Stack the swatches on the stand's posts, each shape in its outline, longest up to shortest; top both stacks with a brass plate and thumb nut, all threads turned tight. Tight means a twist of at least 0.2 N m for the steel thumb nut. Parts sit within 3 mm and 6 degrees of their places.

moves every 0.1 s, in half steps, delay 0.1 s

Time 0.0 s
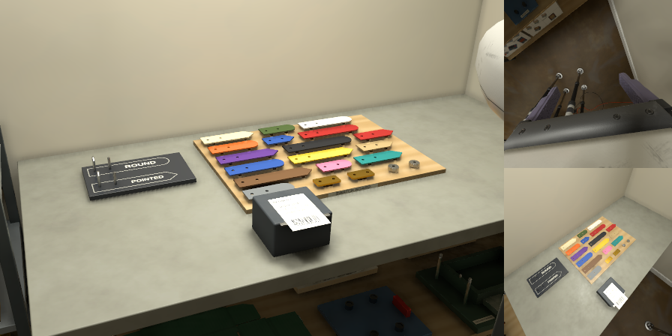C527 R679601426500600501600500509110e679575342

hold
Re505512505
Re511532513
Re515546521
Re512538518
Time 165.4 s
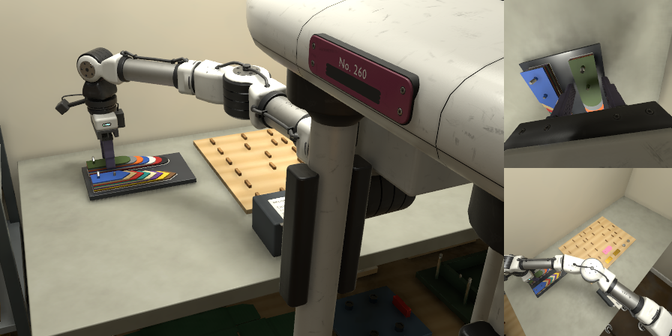C527 R416650542500600500464500593050e498593502

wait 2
R499488502
R504474501
R523460500
R546458500e557474526
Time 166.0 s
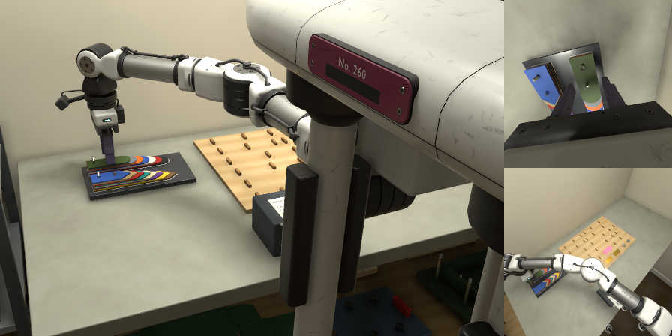C527 R418645542500600500464500593050e500591503

R577472505e589474539
R599490503e613482542
R613500505498500499500e625492537
R615500503e619492527
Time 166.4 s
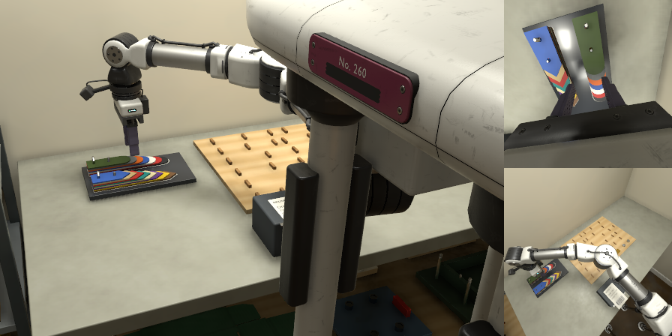C527 R436642543500600501464499593050e521587511

R615500503
R616500501
R616500501e612496502
R615500503e612498494
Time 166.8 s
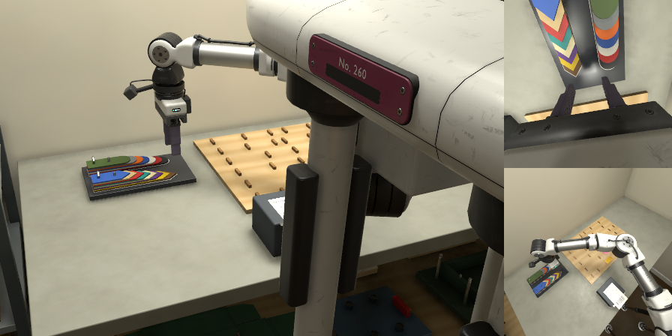C527 R460642543500600501464499593050e546586513

R615500503e605496488
R615500503e607498480
R615500503e603498475
R615500505e598498469
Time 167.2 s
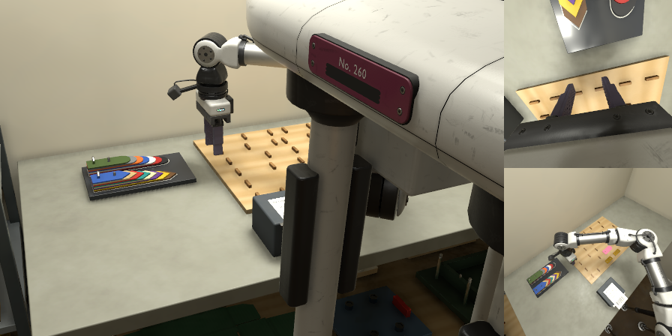C527 R484641544500600501464499593050e568585510

R615500505e595502464
R613500503e592502459
R613500503e587504456
R613500503e582504452
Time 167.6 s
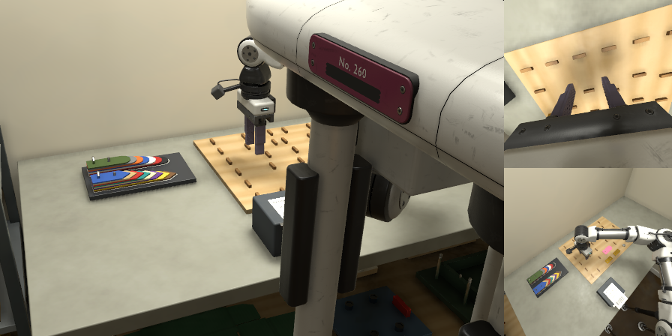C527 R508641545500600501464499593050e587586502

R613500505e579502447
R613500505e574498444
R613500503e571502441
R613502503e564506441
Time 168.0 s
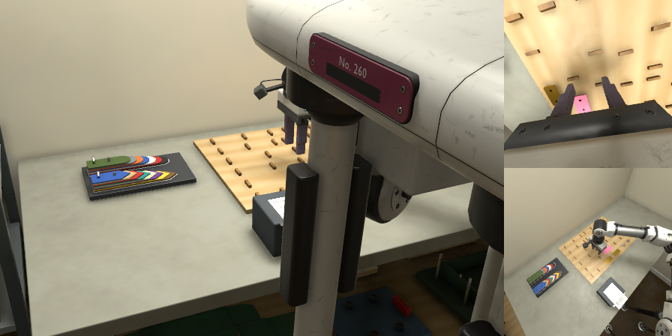C527 R532641546500600501464500593050e603586490

R605506503e554510447
R593512503e545510452
R562518503e527512470
R533522501500500500500e515512483
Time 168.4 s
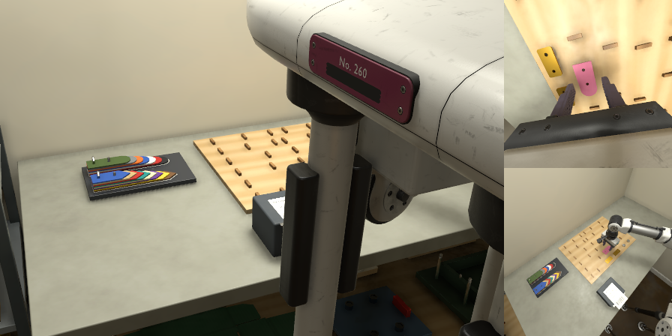C527 R550644546500600500464500593050e613588481

R512516501e506506493
hold
hold
hold
R500512500
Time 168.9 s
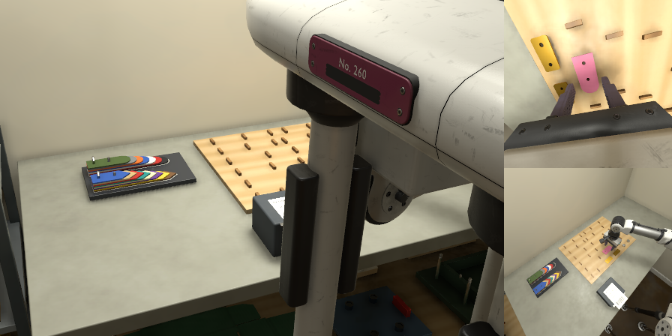C527 R552646546500600500464500593050e613589480

R502522501500498500500
R502530501
R502528501
R500522500
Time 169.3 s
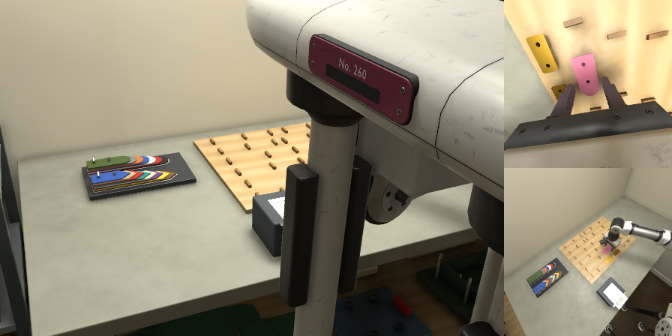C527 R552650546500600500463500593050e614592480

R498514499
hold
R500502500
R502500501500500500479
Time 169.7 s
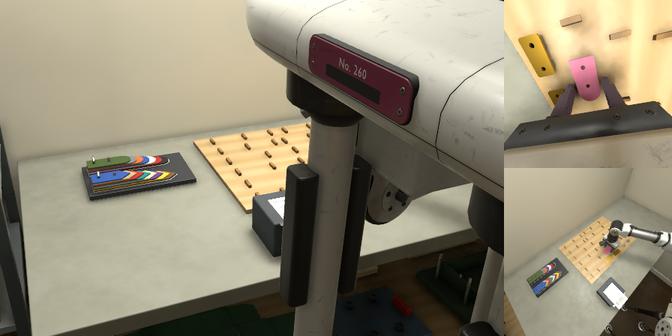C527 R552653546500600500463500593050e614593480

hold
hold
hold
hold
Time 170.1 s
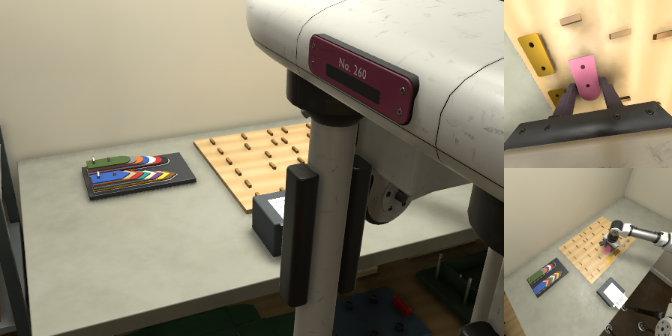C527 R552653546500600500463500593040e614593480

hold
R500498500
R500488500
R498474499e498482501
R490454499e492468506
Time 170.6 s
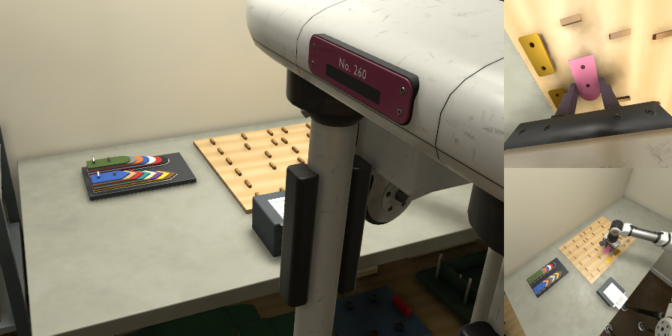C527 R552651546500600500463500593039e613592480

R473444499
R446456499
R419478498
R401492497e448492554
